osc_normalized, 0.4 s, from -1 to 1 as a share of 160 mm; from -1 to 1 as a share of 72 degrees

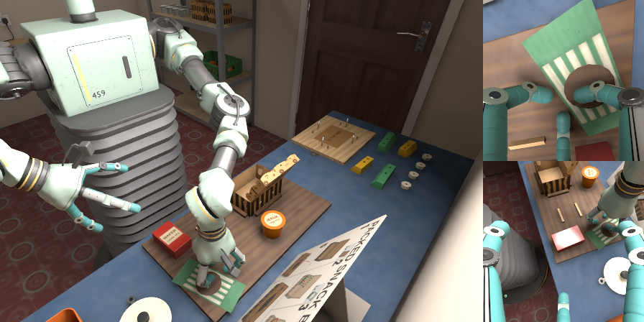R 395 -150 202, 18 68 -71, 74 -57 -35, 142, tips 0 -82 147, 71 41 147, -71 41 147. L 574 -28 11, 1 0 -100, 34 -94 0, 30, tips 0 23 133, 19 -12 132, -20 -12 132. Base. Camera 922 -250 657, -60 53 -60, 67 75 -1

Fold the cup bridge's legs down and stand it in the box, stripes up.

[0.002, 0.000, -0.001, 0.000, 0.000, 0.000, -1.00, 0.000, 0.000, 0.000, 0.000, 0.000, 0.000, 0.000, 0.000, 0.000, -0.003, 0.002, -0.008, 0.000, 0.000, 0.000, 0.73, 0.000, -0.037, -0.004, -0.032, 0.019, 0.000, 0.025, 0.017, -0.001, 0.000, 0.000, 0.000]
